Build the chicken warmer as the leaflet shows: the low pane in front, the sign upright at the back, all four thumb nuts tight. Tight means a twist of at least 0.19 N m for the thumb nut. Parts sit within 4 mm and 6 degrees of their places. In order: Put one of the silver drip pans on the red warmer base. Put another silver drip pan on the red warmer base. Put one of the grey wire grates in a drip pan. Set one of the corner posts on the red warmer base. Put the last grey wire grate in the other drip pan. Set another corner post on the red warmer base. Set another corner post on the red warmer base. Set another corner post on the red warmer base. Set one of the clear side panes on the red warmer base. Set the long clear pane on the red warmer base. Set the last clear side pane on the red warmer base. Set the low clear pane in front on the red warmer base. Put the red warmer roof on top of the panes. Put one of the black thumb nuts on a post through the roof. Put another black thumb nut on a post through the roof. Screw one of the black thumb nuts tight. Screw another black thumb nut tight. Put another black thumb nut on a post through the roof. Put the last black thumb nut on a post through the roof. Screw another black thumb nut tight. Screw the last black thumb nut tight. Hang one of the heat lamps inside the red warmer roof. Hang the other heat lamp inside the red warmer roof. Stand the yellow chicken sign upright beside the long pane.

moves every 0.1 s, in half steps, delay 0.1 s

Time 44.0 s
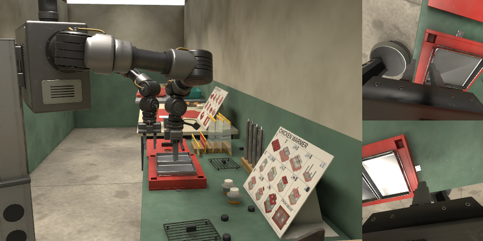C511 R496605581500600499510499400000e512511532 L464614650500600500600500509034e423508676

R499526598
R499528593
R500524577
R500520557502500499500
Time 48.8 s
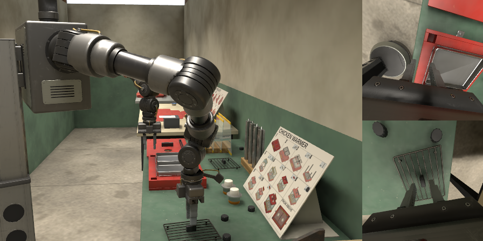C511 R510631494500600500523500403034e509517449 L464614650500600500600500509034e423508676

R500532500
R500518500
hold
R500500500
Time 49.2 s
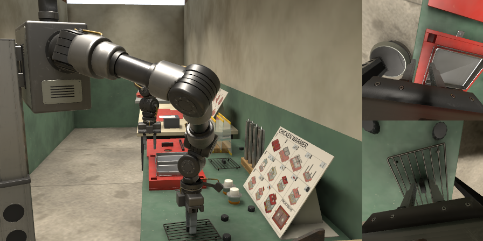C511 R510635494500600500523500403034e509520451 L464614650500600500600500509034e423508676

R500500500500500500466
hold
hold
hold
hold
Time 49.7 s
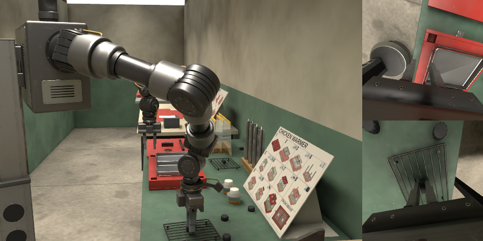C511 R510635494500600500523500403012e509520451 L464614650500600500600500509034e423508676

hold
R498496501
R499480508e505486504
R497464520e510478510
R490454547500502500500
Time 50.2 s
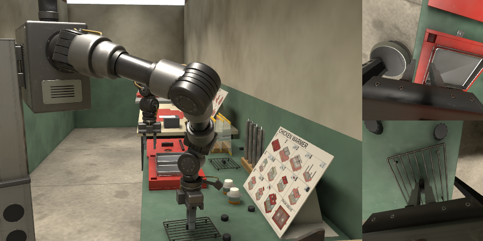C511 R509631496500600500523500403012e510518452 L464614650500600500600500509034e423508676

R485450574500504500500
R486450588
R484452592498504501500
R483452595
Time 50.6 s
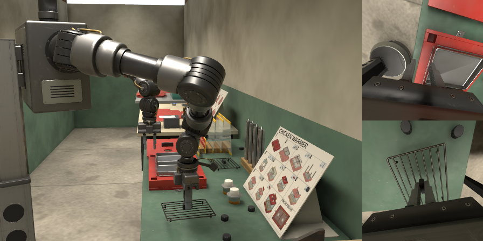C511 R506621513500600500521500402012e516515464 L464614650500600500600500509034e423508676

R483450595500504500500e525478591
R483450595
R482452593500504500500 L500500500
R483456595 L500500500
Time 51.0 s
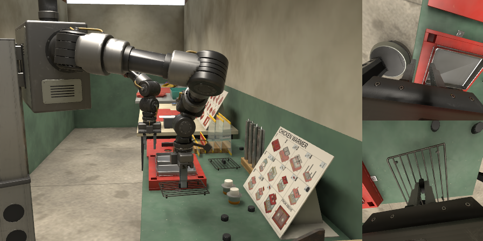C511 R503611533500600500518500402011e520511483 L464614650500600500600500509034e423508676

R484460599500502500500
R485468604500504500500
R487476602e492484603
R489486606500502500500
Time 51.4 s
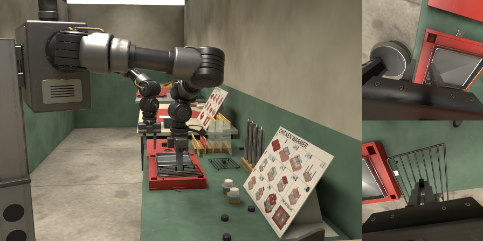C511 R500604555500600500516500401011e520507505 L464614650500600500600500509034e423508676

R489496606500504500500
R491504604502504499500
R492512603502504499500
R494518602
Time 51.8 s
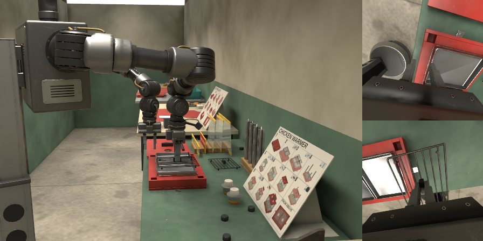C511 R498605577500600500513500401011e515509525 L464614650500600500600500509034e423508676

R493522605502502499500
R495526601502504499500
R496528595
R497526580502502499500
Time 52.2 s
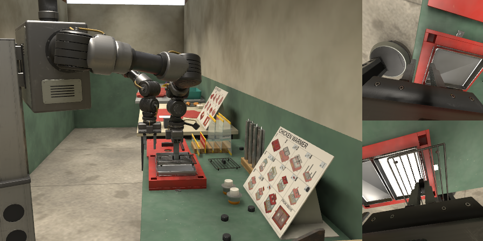C511 R497610599499600500511500401011e503514545 L464614650500600500600500509034e423508676

R497522560
R500516540502502499500
R502512529
R500510517
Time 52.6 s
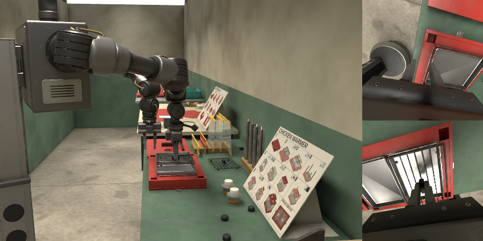C511 R496614609500600500509500400011e494517555 L464614650500600500600500509034e423508676

R500506507
hold
hold
R502512499
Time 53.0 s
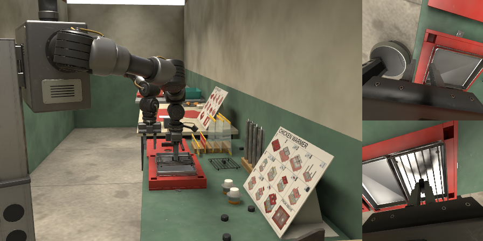C511 R496615610500600501509501400011e493518556 L464614650500600500600500509034e423508676

R501526502
R500530500
R500524500499500498500
R500520500
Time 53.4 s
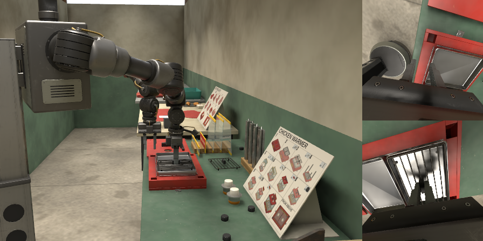C511 R497621610500600500509500400011e491522557 L464614650500600500600500509034e423508676

R498518501
R500512497
hold
hold
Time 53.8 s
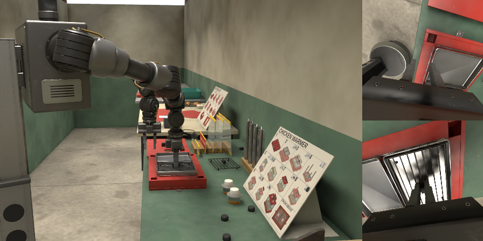C511 R496623610500600500509500400012e489523558 L464614650500600500600500509034e423508676

hold
R500500500
hold
hold
hold
R500500500500500500517
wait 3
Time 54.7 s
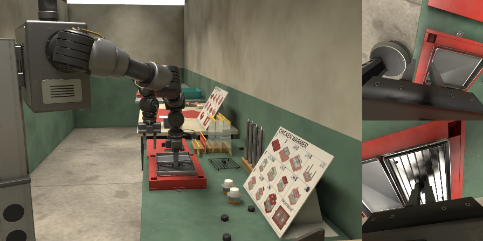C511 R496623610500600500509500400026e489523558 L464614650500600500600500509034e423508676

hold
hold
R500492500
R502472499
R497454500500506500500
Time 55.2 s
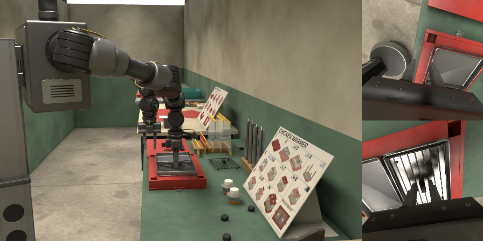C511 R497620610500600500509500400028e491522557 L464614650500600500600500509034e423508676

R485442504500518500500
R476436505500528500517
R472434506498534501500
R478432507498534501500
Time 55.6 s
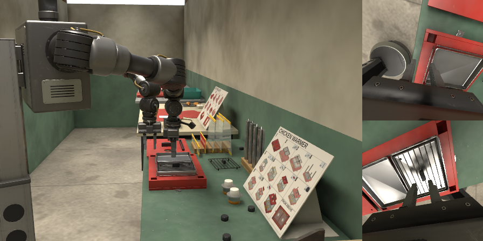C511 R492607611500600500491500400038e494515556 L464614650500600500600500509034e423508676

R490434503500534500500e512450499
R508440497500532500500e515440496
R528454491498532501500e512442493
R545478487500532503500e514464489
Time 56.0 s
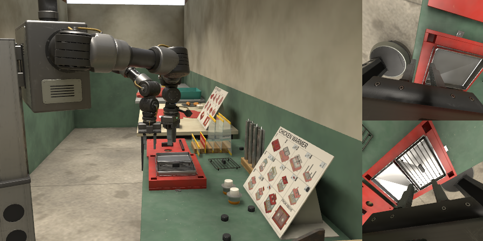C511 R494595611500600500467500406045e497504555 L464614650500600500600500509034e423508676

R552506486500532500500e510494487
R546532488500530500500
R528554491500532500500
R516556495500530500500
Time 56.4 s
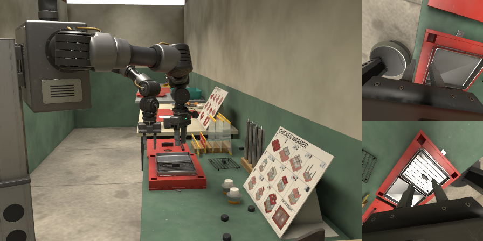C511 R503600609500600500446500416045e498507553 L464614650500600500600500509034e423508676

R503546498500522500500
R500528500500514500500
hold
R500502500
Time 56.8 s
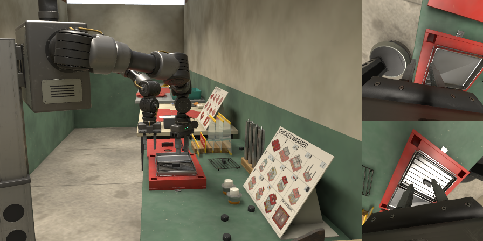C511 R503607608499600500436499423045e496512554 L464614650500600500600500509034e423508676

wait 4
R498500501
hold
hold
hold
B502500500
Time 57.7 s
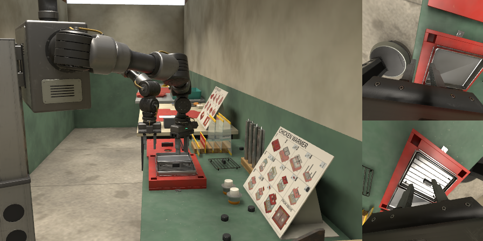C511 R503607609500600500436500423045e496512554 L464614650500600500600500509034e423508676

B509500500
R501500502 B520500500
R505502504500500500500 B533500500
B543500500
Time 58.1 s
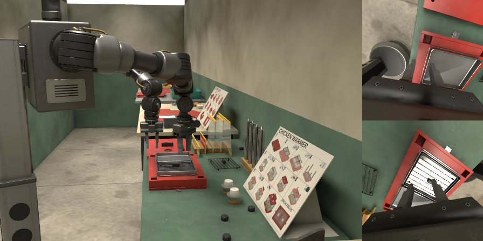C511 R509607613500600500437500423045e503512559 L470614654501600500600499510034e430508681

B551500500
B557500500
B560500501
B562500501
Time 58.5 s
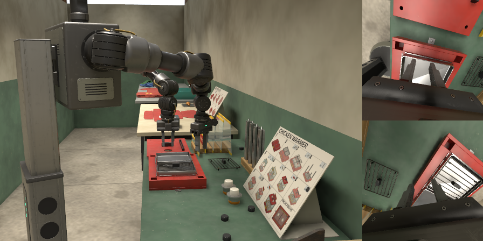C511 R531607626500600500437500423045e524512571 L491614666500600500600500510034e450508693

B560500501
B555500501
B549500501
B540500501
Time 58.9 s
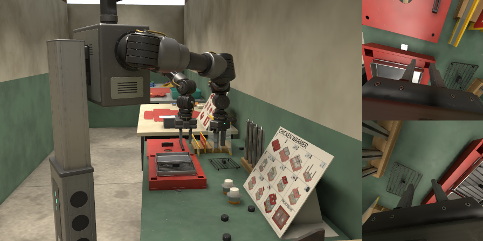C511 R552608639499600500437499422045e545512584 L513615679500600500599500510034e471508705

R495496496 B530500501
B518500501
hold
hold
